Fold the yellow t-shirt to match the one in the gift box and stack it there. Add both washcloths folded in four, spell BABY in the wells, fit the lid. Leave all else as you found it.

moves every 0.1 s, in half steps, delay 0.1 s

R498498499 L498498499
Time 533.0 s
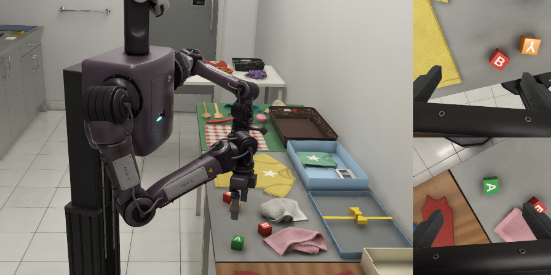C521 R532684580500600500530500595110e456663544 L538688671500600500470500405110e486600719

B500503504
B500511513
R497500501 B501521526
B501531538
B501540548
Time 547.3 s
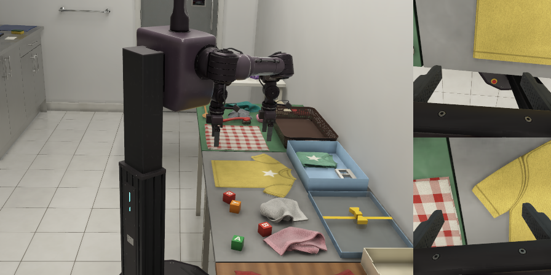C521 R579699775500600500506500400095e574600707 L518699752500600500506500400100e484599808

R498542495500500500469 L500544496502502501463
R499542493500500500465 L500544494500500500460
R500542494 L500544494500500500474e508522490
R500542496 L500544496
R498538495 L501538498
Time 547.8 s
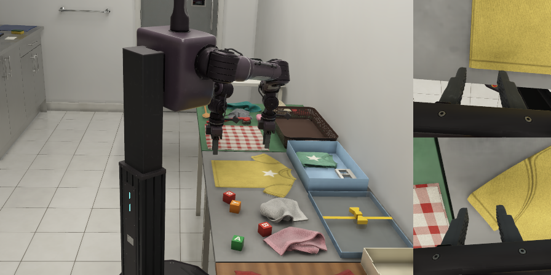C521 R579710774499600500506500400038e571606708 L518710751499600500505500400038e486605806

R500532496 L499532497
R498528499 L499528497
R496524498 L498526499
R497514497 L500516500
R499504497
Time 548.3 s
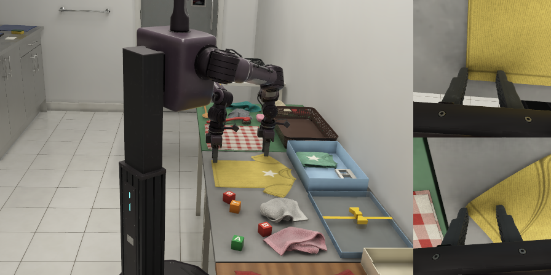C521 R579719774499600500506500400038e567612711 L518720751500600500505500400038e487610804

hold
hold
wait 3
R497496497
hold
hold
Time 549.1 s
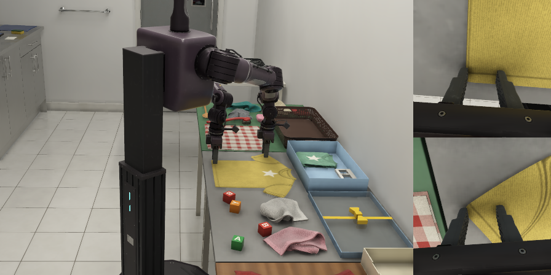C521 R579720774500600500506500400038e567612711 L519720751500600500505500400038e487610804

hold
R500498496 L499500497
R500502496 L499502497
R499504497 L498504499
R497504497 L498504499
R497504497 L498504499
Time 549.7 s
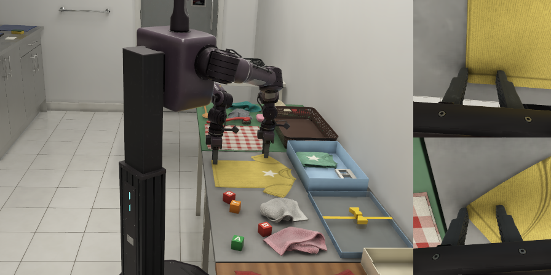C521 R579721774500600500506500400038e566613711 L518721751500600500505500400038e487611804

R497504497
R497504497
L499502497
hold
hold
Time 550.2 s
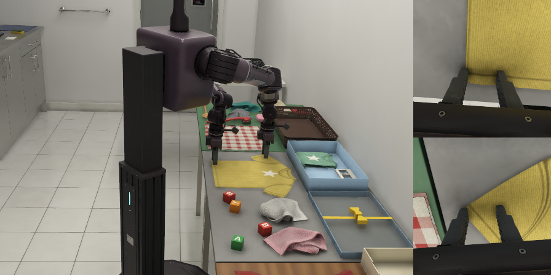C521 R579722774500600500506500400038e565613711 L518722751500600500505500400038e487611804

R498504495
hold
L500502500
hold
R497502497498500499496 L498502499501500498495
hold
R497504497500500500500
L498504499
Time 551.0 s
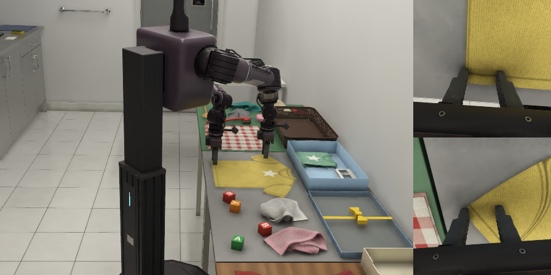C521 R579722774500600499506499400034e565614712 L518722751500600500505500400034e486611804

R498502495 L500504500502500501500
hold
hold
R498504495
R498504495500500500495 L498504499502500501496
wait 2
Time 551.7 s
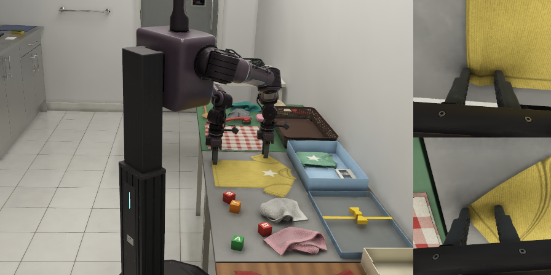C521 R579722774500600500506500400034e565614712 L518722751500600500505500400033e487611804

R498502495
hold
hold
R500504496500500500496 L500502500500500500496
hold
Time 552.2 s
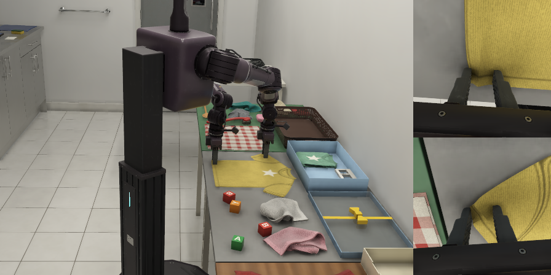C521 R579722774500600500506500400029e565614711 L518722751500600500505500400030e487611804

hold
L498504499
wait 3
L499502502
R498502495
hold
L498502499
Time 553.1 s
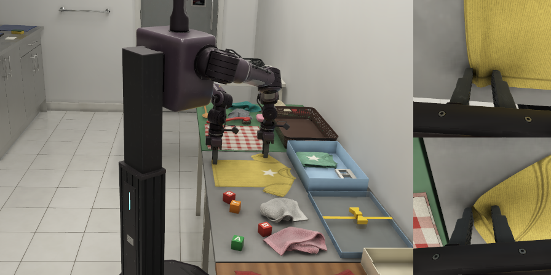C521 R579722774500600500506500400025e565614711 L518722751500600500505500400026e486611804

R500504496 L498504499
hold
hold
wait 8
R498502495
hold
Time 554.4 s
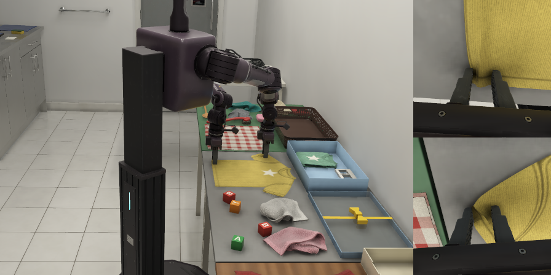C521 R579722774499600500506500400025e565614711 L518722751500600500505500400026e486611804

R499504497
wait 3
L498506499
hold
L498504499
hold
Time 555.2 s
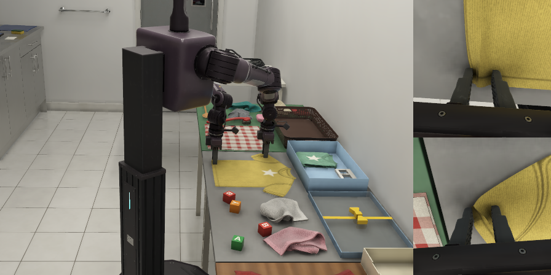C521 R579722774500600500506500400025e565614712 L518722751500600500505500400026e486611804

R498504495500500500496 L498504499502498501495
hold
R498502495
hold
R499504497
hold
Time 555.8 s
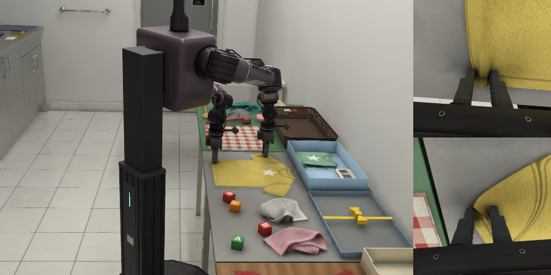C521 R579722774499600500506500400021e565614711 L518722751499600500506500400021e486612804

R498502495498500499496 L500504500501500498496
hold
R499504497 L497506501
L497504501502500501500
hold
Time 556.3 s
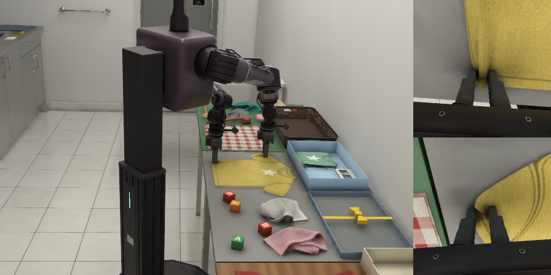C521 R579722774500600499506499400017e565614712 L518722751500600500506500400017e486612804

hold
hold
R498502495
hold
hold
hold
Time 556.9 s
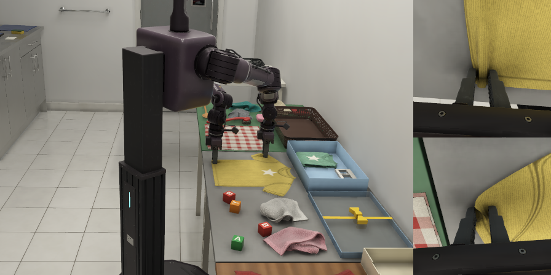C521 R579722774500600499506499400018e565614712 L518722751500600500505500400017e486612804

R499504497 L500502500
hold
hold
R497502497 L498504499
hold
hold
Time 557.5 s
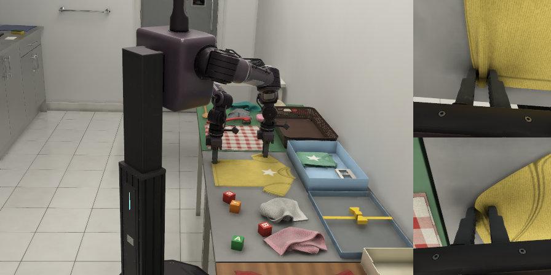C521 R579722774500600499506499400018e565614712 L518722751500600500505500400017e486612804

hold
L500502500
R499504497
hold
L498504499
R498502495
hold
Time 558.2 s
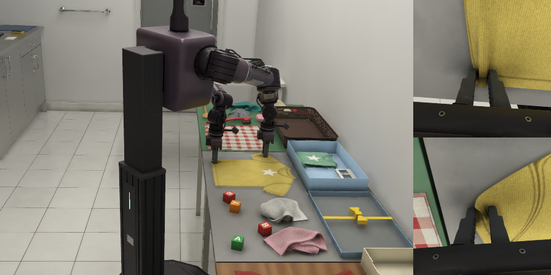C521 R579722774500600499506499400017e564614712 L518722751500600500506500400017e486612804

R499504497
hold
hold
hold
R498502495
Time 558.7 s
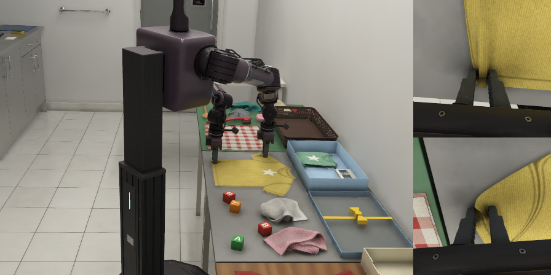C521 R579722774500600499506499400017e564614712 L518722751500600500506500400017e486612804

hold
hold
hold
R499504497
hold
hold
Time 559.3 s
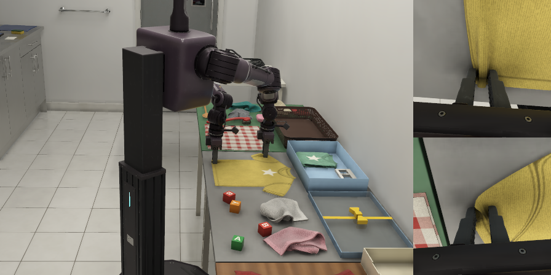C521 R579722774500600499506499400017e564614712 L518722751500600500506500400017e486612804

hold
R498502495 L500506500
hold
L498504499
R499504497
hold
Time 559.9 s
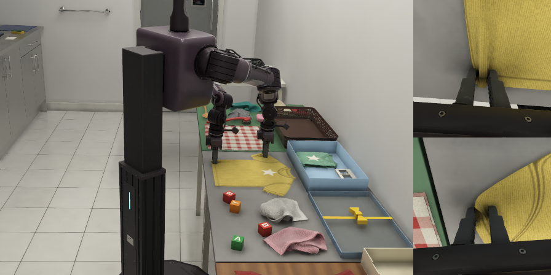C521 R579722774500600499506499400018e565614712 L518722751500600500505500400017e486612804

hold
R500502496
hold
hold
hold
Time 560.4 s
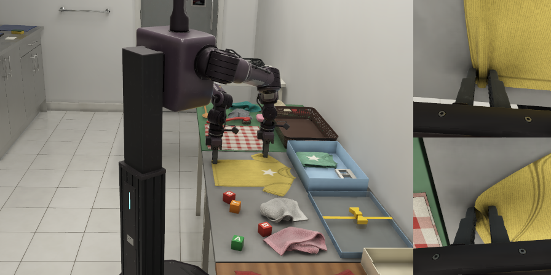C521 R579722774500600499506499400018e565614712 L518722751500600500506500400017e486612804

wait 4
R499504497501500498495 L498504499500500500496
hold
R500502496
hold
hold
hold
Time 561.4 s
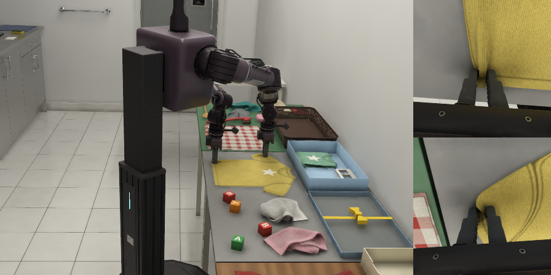C521 R579722774500600499506499400013e565614712 L518722751500600500505500400013e486612804

R497504497500500500497 L499504502502500501496
hold
R497502497500500500497
hold
L498504499501500498497
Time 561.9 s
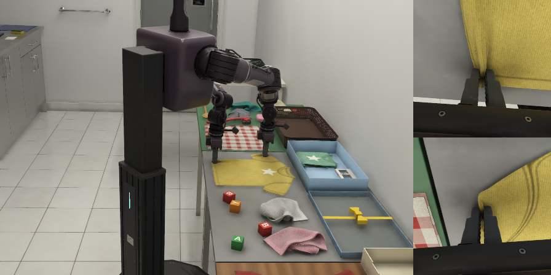C521 R579722774500600499506499400005e565614712 L519722751499600500505500400008e486612804

hold
L498504499500500500503
hold
L498502499502500501495
hold
L498504499
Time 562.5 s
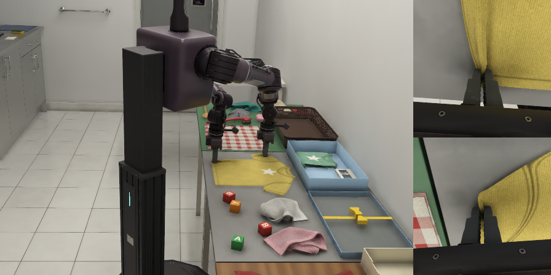C521 R579722774500600499506499400005e565614712 L519722751500600500505500400004e486612804

hold
hold
hold
R497504497
hold
hold
hold
R497502497
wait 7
R499504497
hold
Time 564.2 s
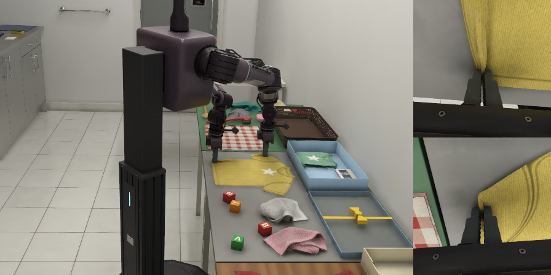C521 R579722774500600499506499400005e565614712 L519722751500600501505501400003e487612804

R498502495
hold
hold
hold
R499504497
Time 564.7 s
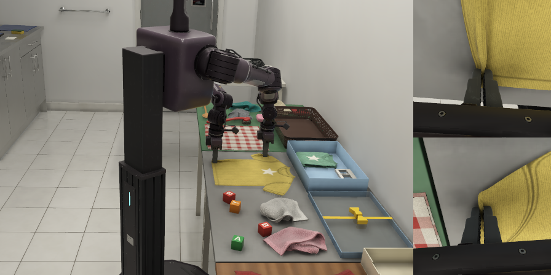C521 R579722774500600499506499400005e565614711 L519722751500600501505501400003e487612804

hold
hold
R497502497
hold
hold
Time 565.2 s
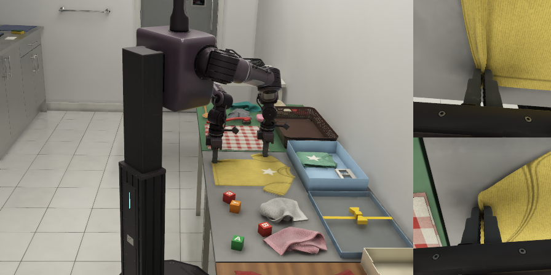C521 R579722774500600499506499400005e565614712 L519722751500600501505501400003e487612804

hold
hold
R499504497
hold
hold
R497502497
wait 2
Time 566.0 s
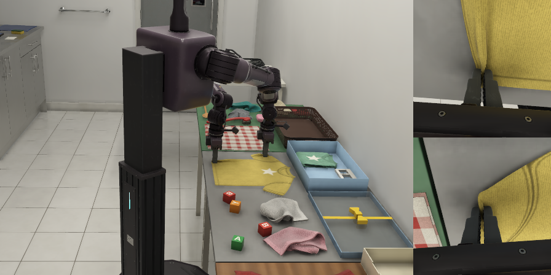C521 R579721774500600499506499400005e565614712 L519722751500600501505501400003e487612804

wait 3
R499504497
hold
hold
R497502497
hold
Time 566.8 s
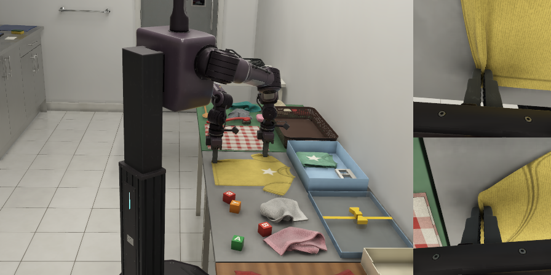C521 R579722774500600499506499400005e565614712 L519722751500600501505501400003e487612804

hold
R497504497
hold
hold
R497502497
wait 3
R498494495 L498502499
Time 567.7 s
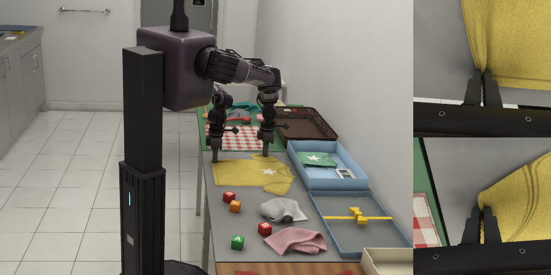C521 R579722774500600499506499400005e565614712 L519722751500600501505501400003e487612804

R499484493 L498498499500500500500
R499478493 L498496499
R498476495502500501500 L499492497
R498476495 L499490497
R499474493 L499490497
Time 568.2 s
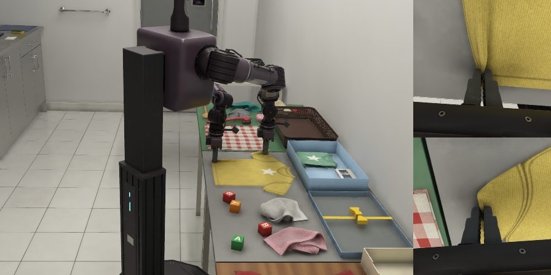C521 R578718773500600500506500400005e569611709 L519721751500600500505500400003e486611804

R496470488 L499488497
R500464485 L500484496
R501462483 L500482496
R501462483 L502482496
R500462485 L502484496
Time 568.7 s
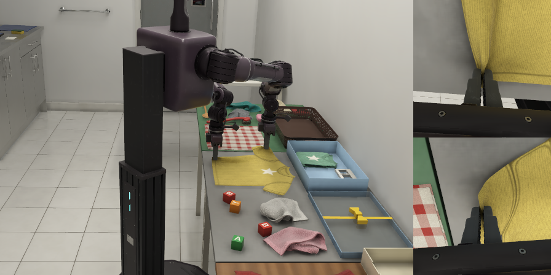C521 R579709771500600500506500400005e575606704 L519717750500600500505500400003e486610805

R500462485 L500484496
R498462484 L500482496
R499460482 L501480498
R503456477500506500500 L503474503500504500500
R506454470500510500500 L506468507500508500500e499474508
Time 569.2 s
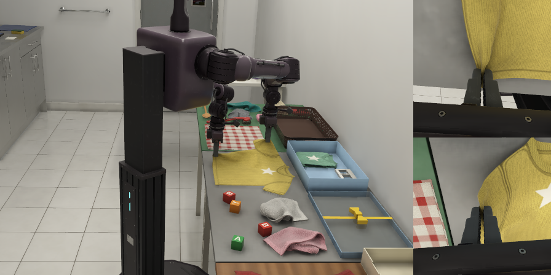C521 R579698766500600500505500400005e581598697 L519712750500600500505500400003e486606806

R507454466500510500500 L505464509500510500500e498468510
R507454468499510502500e515464474 L505464509500510500500
R507454468499512502500e514454477 L505464509500512500500
R507454468500512500500 L504464510500512500500
R505454466498510499500e507454477 L504462510500510500500
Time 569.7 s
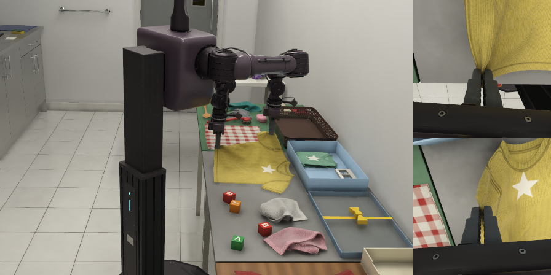C521 R581687759500600501496501400005e585590690 L521703752500600500496500400003e486600807

R505452467500510500500e504446480 L506462511500510500500
R507452468500512500500e504454474 L504464510500512500500
R506452470500512500500e506466470 L506462511500512500500
R504452474500516500500e504472476 L513456521503516499500
R505450483503520499500e499464480 L518452529504520500500
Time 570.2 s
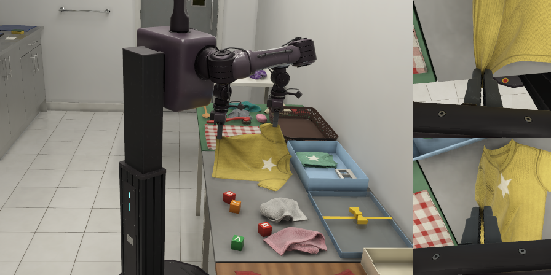C521 R583674750500600501485501401005e588578681 L523693756500600500485500401003e484593809

R502468490503514499500e497474492 L511470520503514499500
L501490507
hold
R497498501
hold
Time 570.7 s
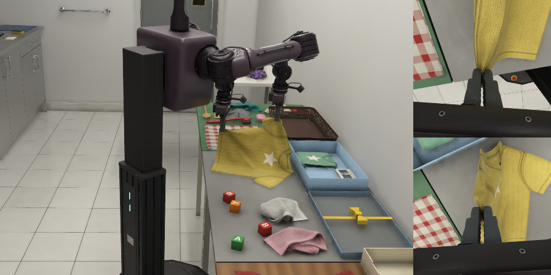C521 R584667748501600502476502403005e588573677 L526687760501600502476502403003e482588810

L499498497
hold
R497500501
R497500501
hold
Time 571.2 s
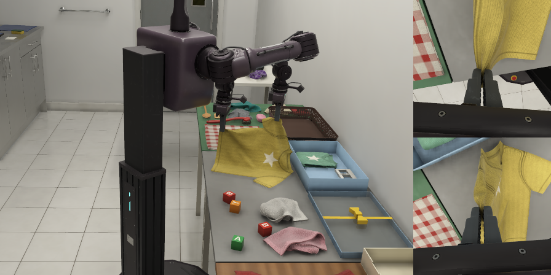C521 R584667748501600502476502403005e588573677 L526686760501600502476502403003e482588810

L498500499
hold
hold
R500474494503510499500 L509476515503512499500
R503452488503520499500 L519452532504522500500
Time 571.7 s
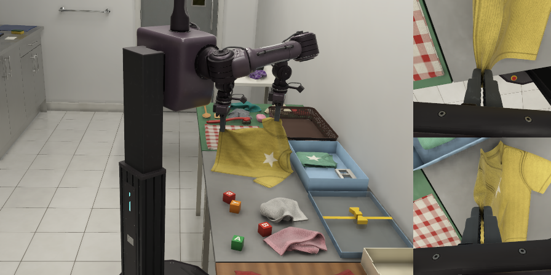C521 R584665748501600503473503404005e588572676 L527685761501600502473503404003e482586810

R502442484503524499500e494462478 L522442537504524500500e488452502
R502444484504524500500e492458477 L522444537505524498500e489438495
R504444484505524498500e493464475 L522444537505524498500e489442495
R504444484503524497500e489462478 L523444538505524498500e486454497
R504444484503524499500e489464480 L523446538505524498500e487446490
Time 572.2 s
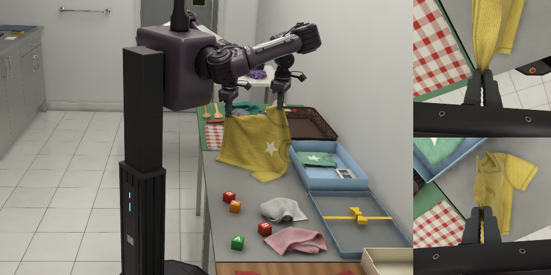C521 R586650744504600506452507413005e586562668 L534670772504600506452507413003e478572810

R503446488503524499500e486466481 L523448538505522498500e487446488
R500452496503522497500e484466491 L526452537503522497500e489462491
R498458504503520497500e487472501 L526458537503522497500
R497462507503520497500e491480507 L527462539503520497500
R496464509503520497500e487478510 L527464539503520497500
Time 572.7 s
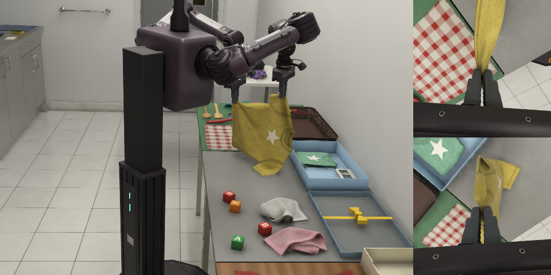C521 R587639743507599508437511423005e583555665 L540658781507599508436511424003e475563808

R497464507502520496500e481472510 L525464538503520497500
R497462507502520496500e481472510 L526462537504520495500
R497462507503520497500e481472510 L526462537504520495500
R497462507504520495500e479470509 L528462537504520495500
R497462507503520497500e483476510 L529464536503520497500
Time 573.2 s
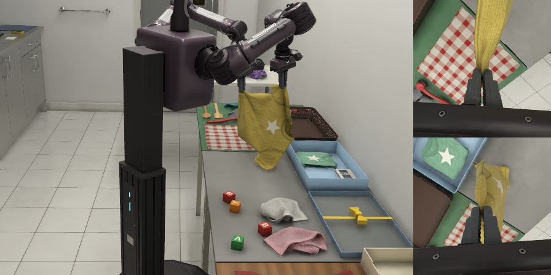C521 R586628746512599509422515439005e577545666 L549647793513599509422516439003e472557807

R497464507503518497500e487484512 L527464535503520497500
R498474510503516497500e488488514 L524474531503516497500
R495484511502514496500e485488520 L522484526503514497500
R495488511502512496500e485486522 L519486523502512496500
R495486511502512496500e485486520 L516486524502512496500e506508502
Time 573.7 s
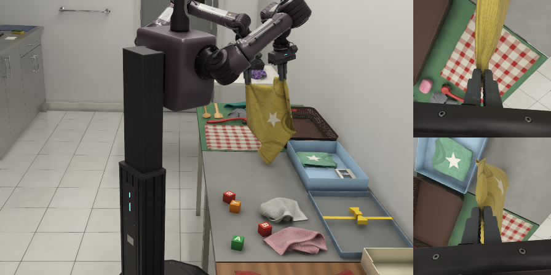C521 R586622749516598509415519450005e574542668 L556641801516598509415518451003e473555806

R495486511501512498500e489492521 L517488527502512496500
R495488511501512498500e492496520 L517490522502512496500
R498494506 L510492513
hold
R499498497
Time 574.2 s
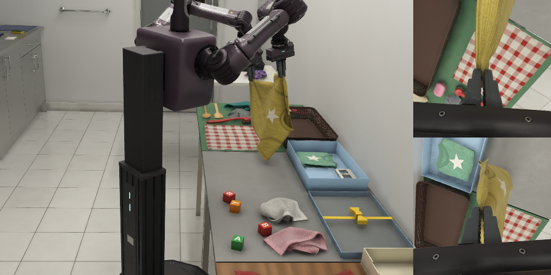C521 R586619752519598509411520458005e571539671 L560639807519598509412521458003e473556806

hold
hold
hold
hold
hold
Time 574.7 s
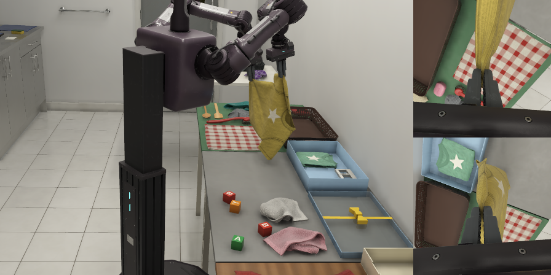C521 R586619752519598509412521458005e571539671 L560639806519598509412521458003e473556806

hold
hold
hold
hold
hold
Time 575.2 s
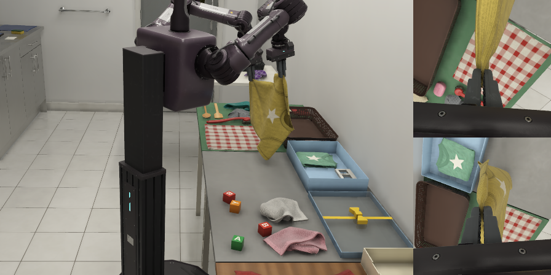C521 R586619752519598509412521458005e571539671 L560639806519598509412521458003e473556806

B500500493
B500500479
B500500463
B500500449
B500500439
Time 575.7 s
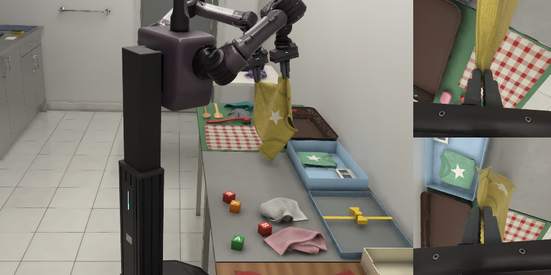C521 R590619743519598507409521465005e570539665 L568639799520598507409521465003e480556805

L500498494 B500500433
B500500433
B500500438
B500500447
B500500460
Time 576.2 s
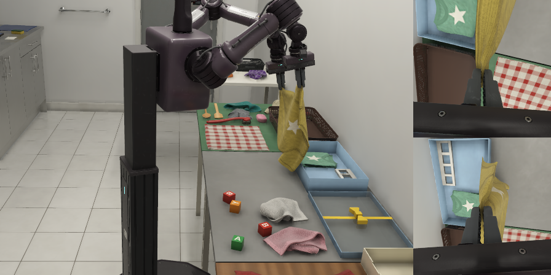C521 R599619711520598502403520488005e560539641 L592639771521598502403521488003e507556799

B500500475
hold
hold
hold
hold
